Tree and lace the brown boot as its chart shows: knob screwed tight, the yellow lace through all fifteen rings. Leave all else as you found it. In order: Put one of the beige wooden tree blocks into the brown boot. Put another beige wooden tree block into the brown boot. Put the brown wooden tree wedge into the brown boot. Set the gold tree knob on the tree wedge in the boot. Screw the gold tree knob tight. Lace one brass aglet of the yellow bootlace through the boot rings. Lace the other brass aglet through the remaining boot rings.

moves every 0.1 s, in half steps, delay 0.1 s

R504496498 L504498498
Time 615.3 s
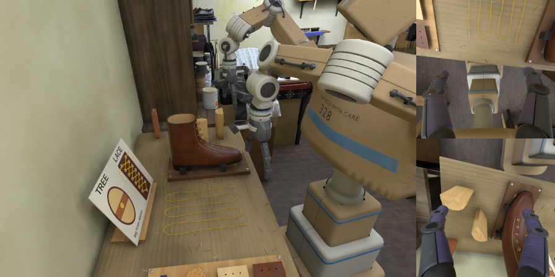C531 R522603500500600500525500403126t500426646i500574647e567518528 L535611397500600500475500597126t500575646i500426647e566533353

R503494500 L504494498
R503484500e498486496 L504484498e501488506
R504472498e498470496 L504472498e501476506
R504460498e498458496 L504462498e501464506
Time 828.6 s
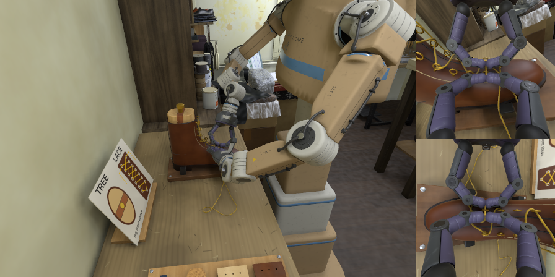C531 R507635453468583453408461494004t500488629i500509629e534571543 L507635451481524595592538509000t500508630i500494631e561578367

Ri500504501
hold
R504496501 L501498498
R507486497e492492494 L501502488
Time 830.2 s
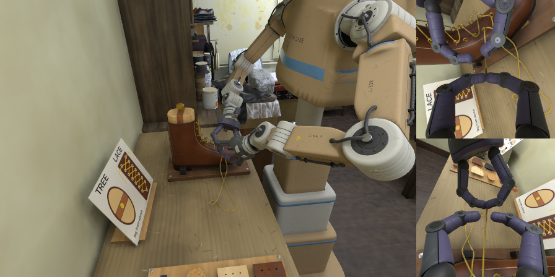C531 R513621428484538409408461500015t500484630i500515631e541577544 L511623423446564554565573478000t500508630i500494631e577565339

R503494465471492499500 L509478470
R500502476483496500500 L506488482
R499506484
R499504494
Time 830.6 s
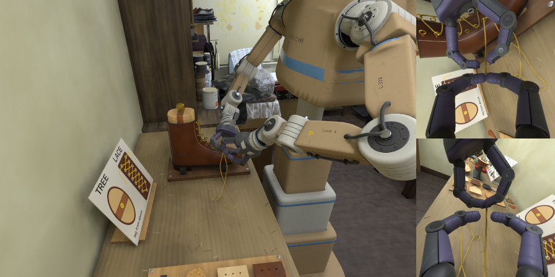C531 R513620420489520403407462503015t500484630i500515631e544581535 L512620417442565549563574476000t500508630i500494631e581560334

hold
hold
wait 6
R500496500
R498494499
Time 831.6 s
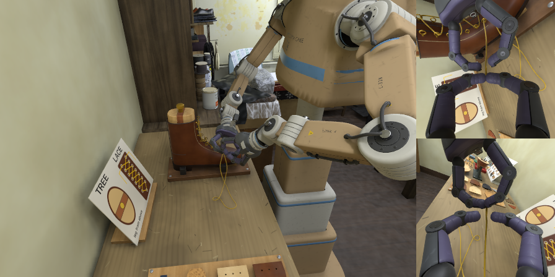C531 R512621420489520403408462503015t500484630i500515631e544581534 L512620418442565549563574476000t500508630i500494631e581560334

hold
hold
hold
Rt500506500i500495500
hold
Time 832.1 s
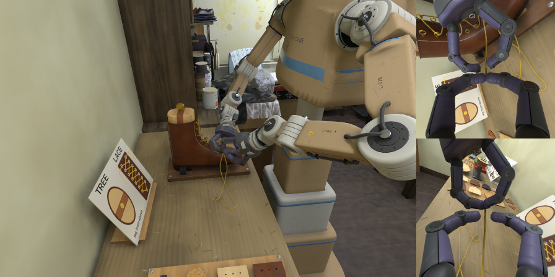C531 R512621419489520403408462503015t500484630i500515631e544581533 L512620418442565549563574476000t500508630i500494631e581560334

Ri500495500
Rt500504500i500495500
Rt500503500i500495500
Rt500503500i500495500
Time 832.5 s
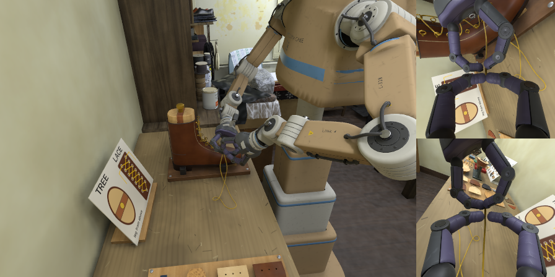C531 R512621419489520403408462503002t500490630i500509631e544581533 L512620418442565549563574476000t500508630i500494631e581560334

Rt500504500i500495500
Rt500504500i500495500
Rt500501499i500497498
Rt500505496i500490494
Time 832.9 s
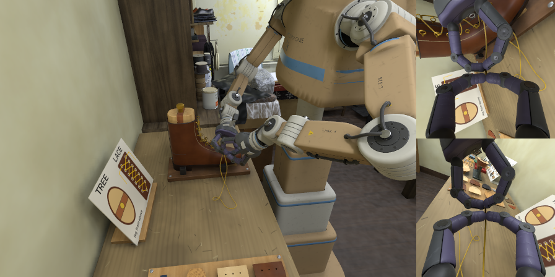C531 R512621419489520403408462503000t500493631i500507632e544581533 L512620418442565549563574476000t500508630i500494631e581560334

Rt500509493i500484489
Rt500511492i500483488
hold
Lt500494496i500508496
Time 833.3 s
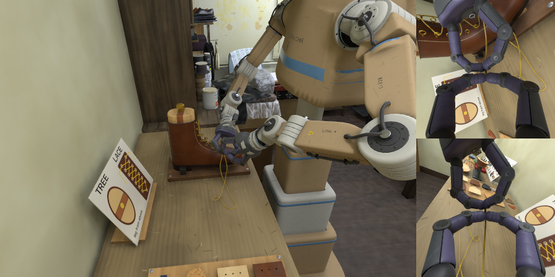C531 R512621419489520403408462503000t500492631i500507632e544581533 L512620418442565549563574476000t500508630i500494631e581560334

Lt500499500i500501500
Lt500502500i500498500
Lt500505500i500495500
Lt500506500i500492500
hold
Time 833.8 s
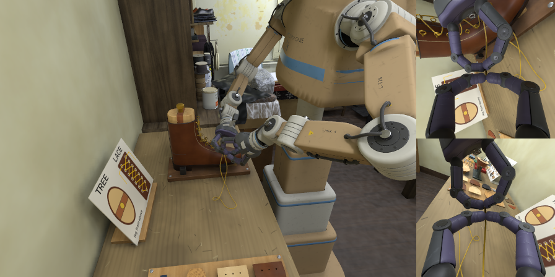C531 R512621419489520403408462503000t500492631i500507632e544581533 L512620418442565549563574476001t500510630i500492631e581560334

Li500496500
hold
hold
hold
L504494495
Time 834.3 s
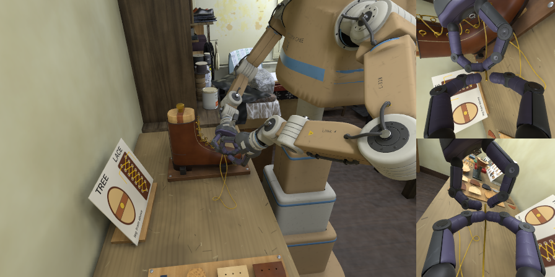C531 R512621419489520403408462503000t500492631i500507632e544581533 L512620418442565549563574476011t500514630i500486631e581560334

L504488484
R500498510 L504488488502498497500
R499502526502500501500e492492519 L500496510503494490500
R493506547504498505500 L495504538504490484500
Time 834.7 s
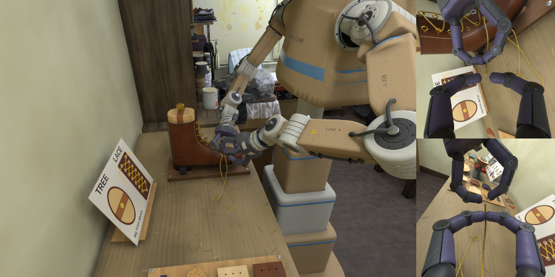C531 R512621421489520403408462503000t500492631i500507632e544581534 L513618415443566549564573477011t500514630i500486631e582558333

R489508566504498505500 L490508562507488483500
R488510578504498505500 L490510572509488484500
R490512582505498506500 L492510576509488484500e447536553
R489512581505496506500 L491512575508488486500e448532559
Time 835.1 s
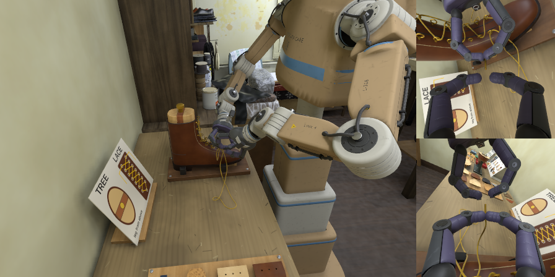C531 R509624435489523403409458500000t500492631i500507632e543579544 L511621428447570548575565487011t500514630i500486631e573565341

R488514582505496506500 L490512576507490487500
R488512582505498506500 L491512577508492489500
R489512581505498506500 L491514577510492490500
R489512581505496506500 L490514576509492491500
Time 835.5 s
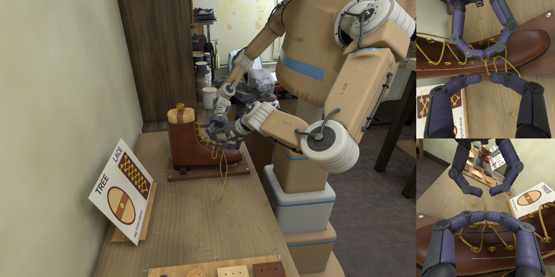C531 R506627453489527404411454497000t500492631i500507632e543575557 L508624445450572549581558497011t500514630i500486631e564572354

R487512579505496506500 L491514575509492491500
R483516569505498506500 L488516565507492493500
R476520547504498505500 L480518542505494494500e480508545
R476520520 L477518518504496495500e481498526
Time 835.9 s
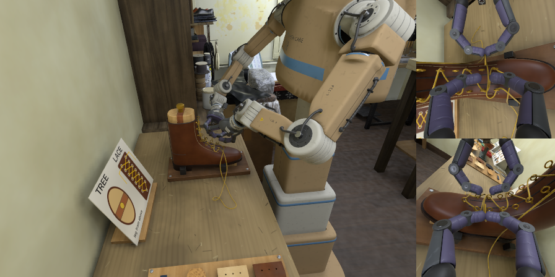C531 R502631469490530405414450493000t500492631i500507632e544572565 L505628460452572550585553505011t500514630i500486631e560578368

R478516499 L478516499504498495500
R486510492 L485510489
R495502494
hold
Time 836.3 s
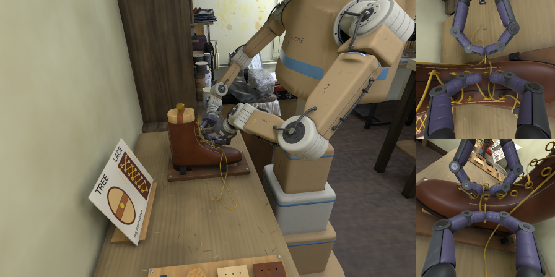C531 R498634470490531405414450493000t500492631i500507632e542572561 L500632461453572551586550507011t500514630i500486631e557578372

L503496500
hold
hold
hold
R502498497 L501498498
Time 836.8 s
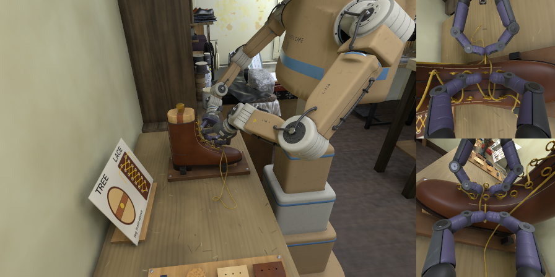C531 R498634470490531405414450493000t500492631i500507632e542572561 L500632461453572551586551507011t500514630i500486631e557578372

hold
R504496498 L501498498
hold
hold
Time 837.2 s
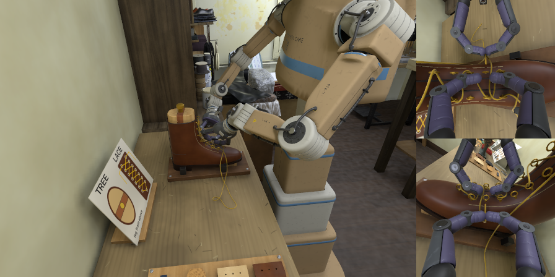C531 R498634469490531405414450493000t500492631i500507632e542572560 L500632461453572551586551507011t500514630i500486631e557578372

R503496492502504501500
R503496485502506501500
R505496486 L504496498
R504494491
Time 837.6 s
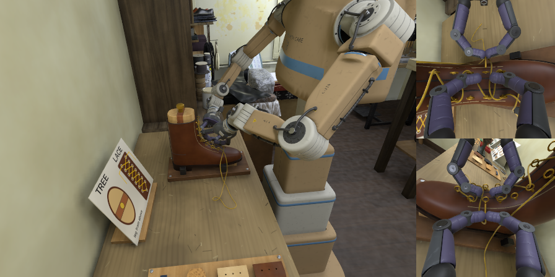C531 R498634468488531406414450494000t500492631i500507632e542573561 L500632461453572551586551507011t500514630i500486631e557578372

R503494492
R504494491 L503498500500498500500
R507494487
R507494483 L503496500
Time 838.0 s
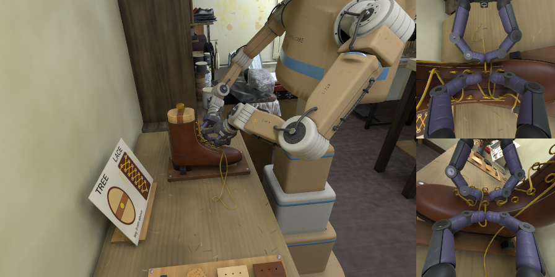C531 R499634466488531406414450495000t500492631i500507632e542573560 L500632460453572550586550508011t500514630i500486631e557578372

R507492483
R506490485e492496494
R504494491
hold
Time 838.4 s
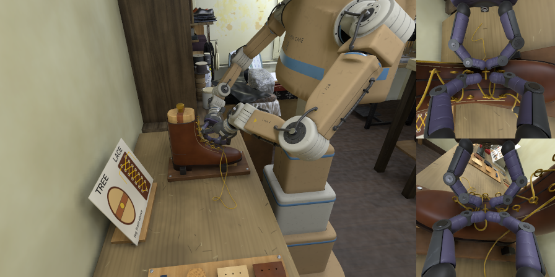C531 R499632463488531406414449495000t500492631i500507632e542573559 L500632460453572550586551508011t500514630i500486631e557578372

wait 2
R503496500 L501500498t500494500i500505500
hold
L501500498t500494500i500505500
Lt500496500i500505500
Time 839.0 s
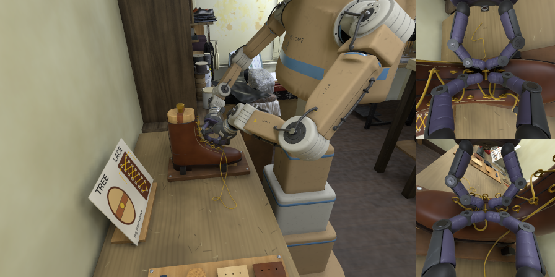C531 R499633462488531406414450495000t500492631i500507632e542573559 L500632460453572550586551508004t500510630i500489631e557578372

Lt500496500i500505500
Lt500501500i500505500
Lt500500499i500502499
Lt500496497i500507496
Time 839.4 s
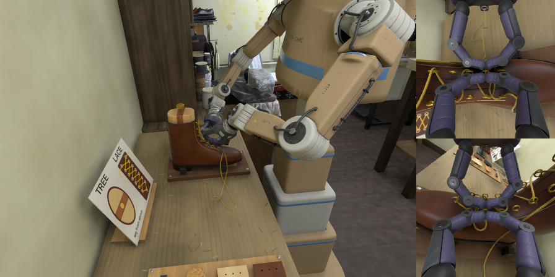C531 R499633463488531406414449495000t500492631i500507632e542573559 L500632460453572550586551508000t500507631i500493632e558578372

Lt500492495i500510493
Lt500491494i500513491
hold
Rt500510493i500484489 Lt500494496i500509494
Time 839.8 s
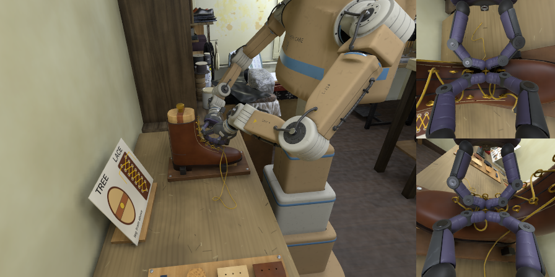C531 R499632462488531406414450495000t500492631i500506632e542573559 L500632460453572550586551508000t500507631i500493631e558578372

Rt500505495i500491493 Lt500496497i500506496
Rt500496498i500502497
Rt500492499i500509499
Rt500491500i500511500
Rt500494501i500509501
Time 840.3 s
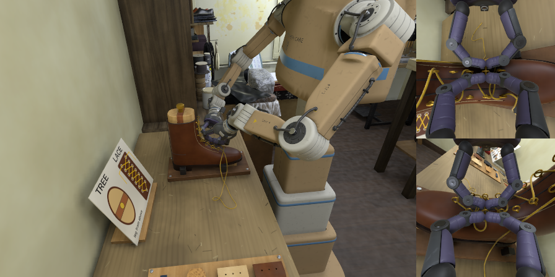C531 R499632462488531406414449495001t500489629i500507629e542573559 L500632460453572550586551508000t500507630i500493631e558578372

Ri500504501
hold
R504494501 L502496497
R509484504 L507492487
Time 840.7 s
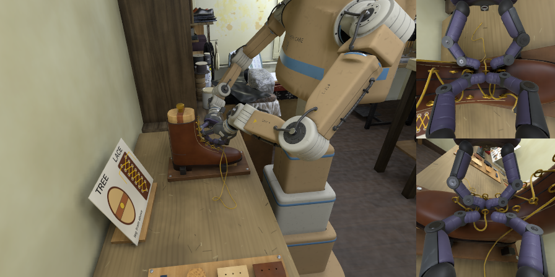C531 R499632463488531406414450495016t500483630i500516631e542573559 L500632460453572550586551508000t500507630i500493631e558578372

R514476508 L511486478498502503500
R519470508 L513484475495504514500
R520468500498498499500 L515484476491506526500
R517474483496496499500 L518482476486510537500
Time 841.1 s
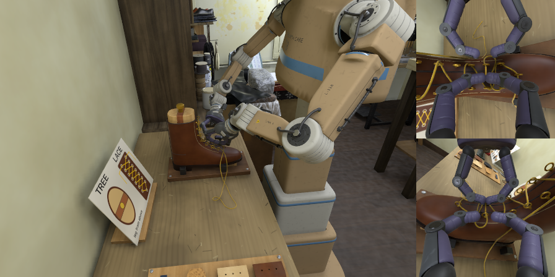C531 R502628464487532406414449495016t500483630i500516631e543571564 L501630456450571550584554505000t500507630i500493631e559577367

R513482468496496499500 L519480474482510542500t500495497i500507495
R512486459494494498500 L517480473482510542500t500494497i500509495
R512488459493494500500 L518484476485508538500t500493496i500510494
R510494463494496501500 L512488484489506529500i500511493
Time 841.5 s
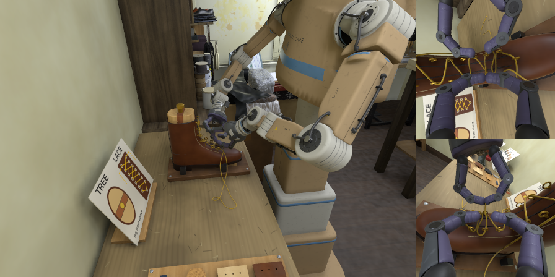C531 R505624458491528405413450493016t500483630i500516631e542572562 L504626451436561546565575492000t500507630i500493631e565578361

R506498467497496500500 L507492490493504517500t500492495i500513492
R500504476 Lt500494495i500510493
R497506483 L503496500500500503500t500496497i500507496
hold
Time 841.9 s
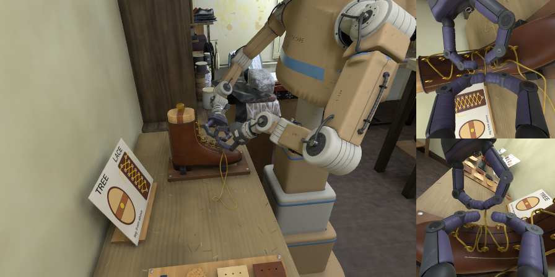C531 R506624451494526404414450492016t500483630i500516631e541574556 L506625448429554545554583485000t500507631i500493631e569579360

hold
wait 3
R502498501 L502498501
hold
hold
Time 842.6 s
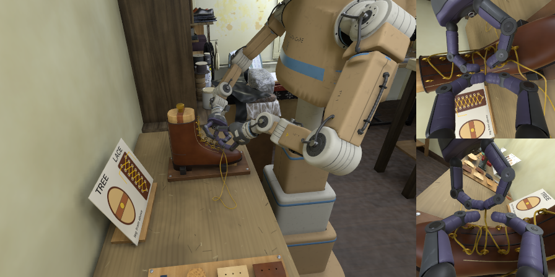C531 R505625450494526404414450492016t500483630i500516631e541574555 L506624448429553546553583486000t500507631i500493631e569579360

R502500501t500504500i500497500
Rt500506500i500495500
R502498501t500506500i500495500
Rt500504500i500494500
Rt500503500i500494500
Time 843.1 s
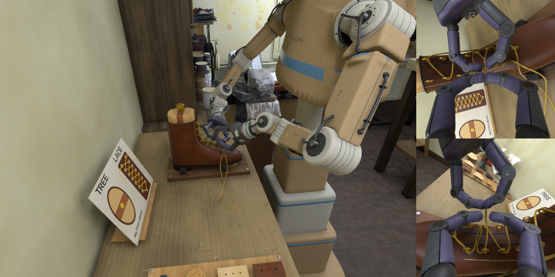C531 R505625450494526404414450492007t500488630i500512631e541574555 L506624448429553546553583486000t500507631i500493631e569579360

Rt500503500i500494500
Rt500503500i500495500
Rt500504500
Rt500504500i500499499 Lt500497498i500505497
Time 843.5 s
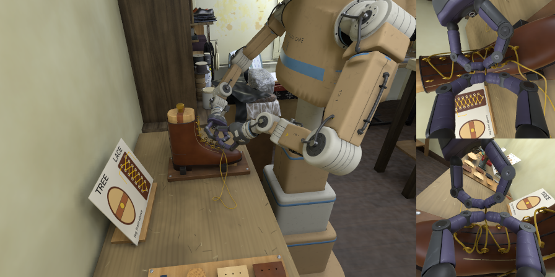C531 R505625450494526404414450492000t500492630i500507631e541574555 L506624448429553546553583486000t500507630i500493631e569579360

Rt500503498i500493496 Lt500499499i500502499
Rt500506495i500487492 Lt500501500i500499500
Rt500509492i500482488 Lt500503500i500496500
Lt500506500i500494500
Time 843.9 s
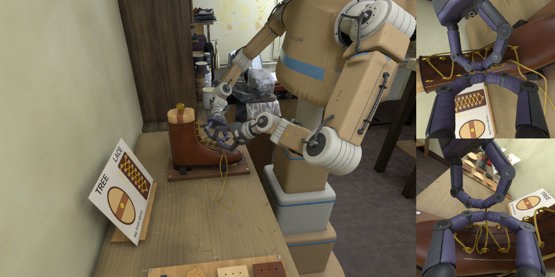C531 R505625450494526404414450492000t500493631i500507632e541574555 L506624448429553546553583486000t500508630i500493631e569579360

Lt500508500i500493500
Lt500505500
Li500497499
Li500499499
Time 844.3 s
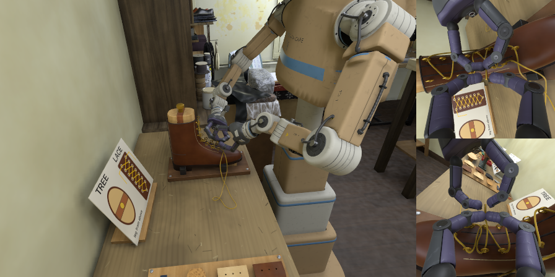C531 R505625450494526404414450492000t500492631i500507632e541574555 L506624448429553546553583486011t500515631i500487631e569579360

hold
L503496500e493496500
L507492487e497492488
L509490477501500498500e502486477
R500496503506506502500 L504492484510502493500e498480472
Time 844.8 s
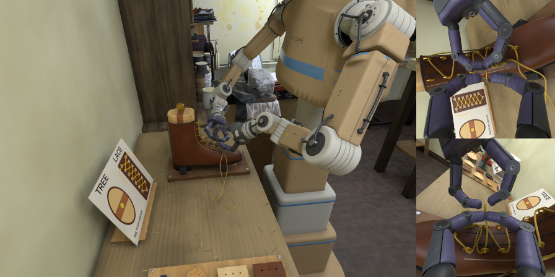C531 R505625450494526404414450492000t500492631i500507632e541574555 L506624447429553546553583486013t500515631i500486630e569579359

R498494506515512506500 L496496495521504488500e490474473
R496494509525518510500 L489502502532510483500
R492490511533524516500e497486528 L480502503540518482500
R492490514539530518500e496488519 L479506505543526482500
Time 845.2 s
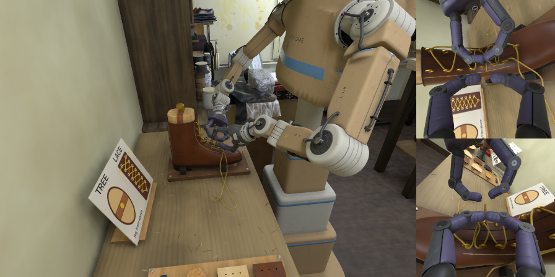C531 R504625452484535408415447494000t500492631i500507632e541573559 L505623446435551556560580496013t500515631i500486630e567574353

R489490515542532520500 L478508506544532483500
R489490515543532519500 L477508508544534487500
R489494515540530516500 L475508511540532489500
R483504513526520511500 L475514511526524491500
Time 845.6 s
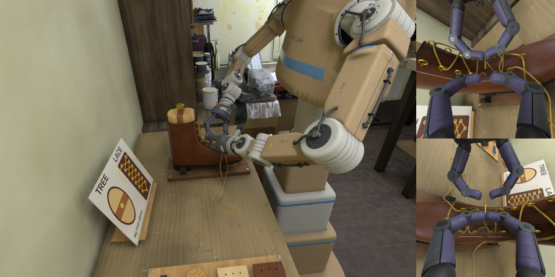C531 R501624455459557428422437494000t500492631i500507632e541572560 L500625448455536582569572507013t500515631i500486630e563571353

R480514510514512508500 L474518509513516492500
R488512506 L485510507
R498504503502502501500
hold
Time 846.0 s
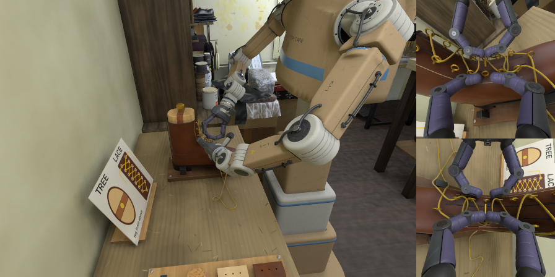C531 R497626457449562441426433494000t500492631i500507632e540573557 L495629450468527591574567506013t500515631i500486630e557572362

L503498500
R503498500
hold
R498500499500502500500
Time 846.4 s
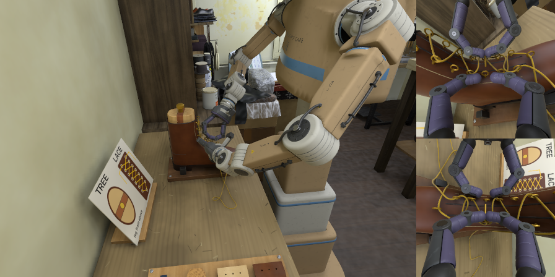C531 R497626457449563441426433494000t500492631i500507632e540573557 L496629450468527591574567506013t500515631i500486630e557572362

R496502495500504500500
R497502493
R499500494
R502500494 L502498501503500500500
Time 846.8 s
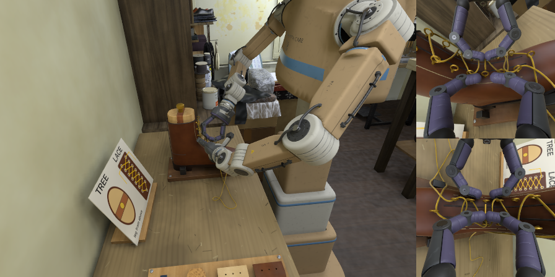C531 R496627457448563442425434495000t500492631i500507632e540574555 L495629450468527591574567506013t500515631i500486630e557572362

R501500491
R501500488 L502496501500500500500
R501500486
R502500487
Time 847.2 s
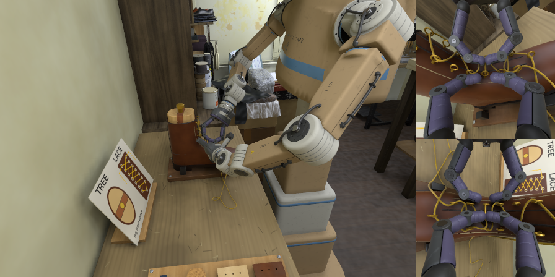C531 R496628454448563442425434495000t500492631i500507632e540574553 L495629450468526591574566507013t500515631i500486630e557573362

R503498490
hold
hold
hold
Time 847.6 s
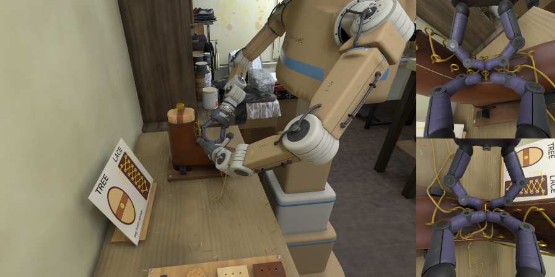C531 R496628452448563442425434495000t500492631i500507632e540575551 L495629450468526591574566507013t500515631i500486630e557572362

Lt500494499i500505500
hold
Lt500495500i500505500
Lt500497500i500505500
Lt500497500i500505500
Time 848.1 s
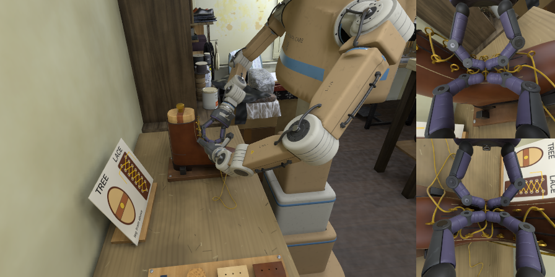C531 R496628452448563442425434495000t500492631i500507632e540575551 L495629450468526591574566507002t500509630i500490631e557572362

Lt500497500i500505500
Lt500496500
Lt500499498i500503497
Lt500497496i500507494
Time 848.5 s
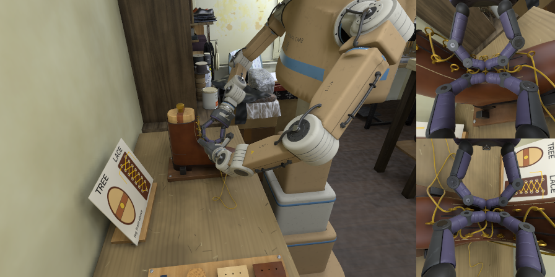C531 R496628452448563442425434495000t500492631i500507632e540575551 L495629450468526591574566507000t500507631i500493632e557572362

Lt500495495i500511492
hold
Rt500508494i500485490 Lt500494496
Rt500502496i500494494 Lt500496498i500506496
